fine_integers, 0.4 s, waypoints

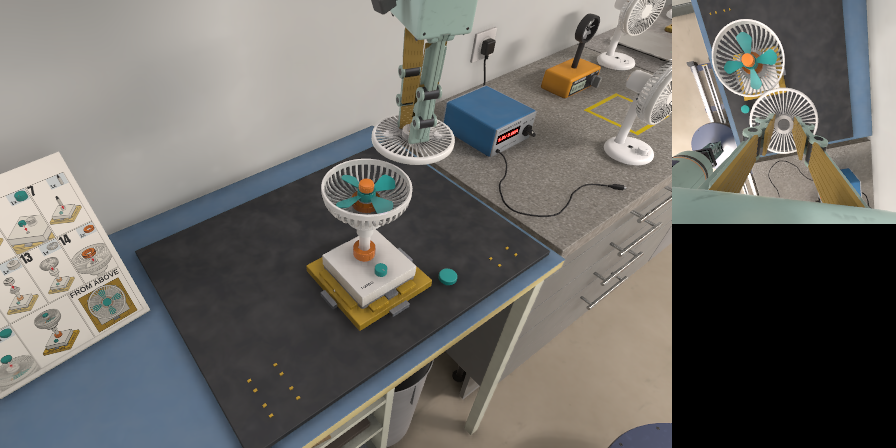R 362 -726 267, 0 -2 -100, -32 -95 1, 36. Camera 850 -235 689, -40 -60 -69, -82 57 -2
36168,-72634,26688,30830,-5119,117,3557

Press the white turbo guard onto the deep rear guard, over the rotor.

44187,-69044,28365,31309,-2166,-32,2598
